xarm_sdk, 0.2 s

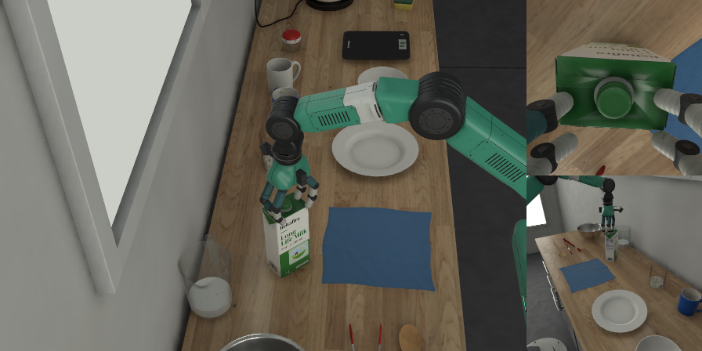R 658 -80 206, 1 -1 -100, -70 -72 0, 60, tips 18 -38 146, 18 38 147, -18 38 146, -18 -38 147. Camera 500 1141 1404, 13 -74 -67, -99 -11 -6
arm.set_servo_cartesian([657.6, -79.7, 205.5, 179.8, -1.0, -44.1])
arm.set_gripper_position(405)
arm.move_thumb(17.8, -38.1, 146.2)
arm.move_index(18.4, 38.1, 146.8)
arm.move_middle(-18.4, 37.6, 146.1)
arm.move_ring(-18.4, -37.9, 146.6)

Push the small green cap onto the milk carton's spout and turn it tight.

arm.set_servo_cartesian([657.6, -79.7, 213.5, 179.8, -1.0, -44.1])
arm.move_thumb(17.9, -38.7, 146.9)
arm.move_index(18.4, 37.9, 146.9)
arm.move_middle(-18.4, 38.0, 146.2)
arm.move_ring(-18.4, -37.3, 146.4)
